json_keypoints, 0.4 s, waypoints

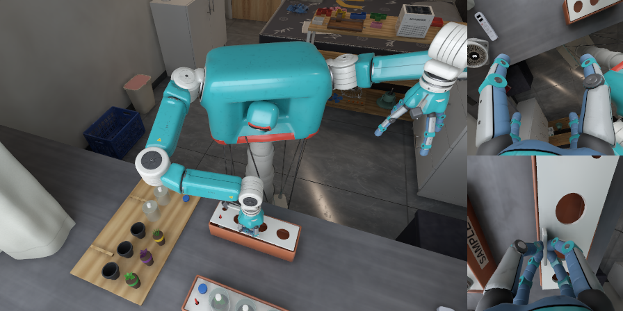R 420 -89 113, 2 0 -100, -34 94 -1, 4, tips 0 -9 121, 9 0 122, 0 9 122, -10 0 123. L 389 302 501, 0 0 -100, 0 -100 0, 126, tips 0 73 123, 73 0 123, 0 -73 123, -73 0 123. Base. Camera 866 -138 967, -68 1 -73, 6 100 -4
{"right": {"points": [417.5, -88.2, 232.5, 424.6, -100.1, 112.7, 416.3, -77.1, 112.4], "thumb": [0.0, -8.6, 121.5], "index": [9.0, 0.0, 122.0], "middle": [0.0, 9.2, 121.9], "ring": [-9.9, 0.0, 122.6]}, "left": {"points": [389.1, 301.9, 621.4, 388.7, 228.9, 501.4, 388.8, 375.0, 501.4], "thumb": [0.0, 72.7, 123.1], "index": [72.8, 0.0, 123.1], "middle": [0.0, -72.8, 123.1], "ring": [-72.8, 0.0, 123.1]}, "base": [0.0, 0.0, 0.000]}

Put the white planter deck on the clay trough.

{"right": {"points": [419.2, -87.6, 224.4, 422.8, -95.7, 104.3, 416.0, -76.8, 104.5], "thumb": [0.0, 19.5, 97.5], "index": [-28.0, 1.0, 83.9], "middle": [-1.0, -31.8, 76.9], "ring": [30.1, 1.0, 78.6]}, "left": {"points": [388.8, 302.0, 621.4, 388.5, 229.0, 501.4, 388.5, 375.1, 501.5]}, "base": [-0.1, 0.0, 0.000]}
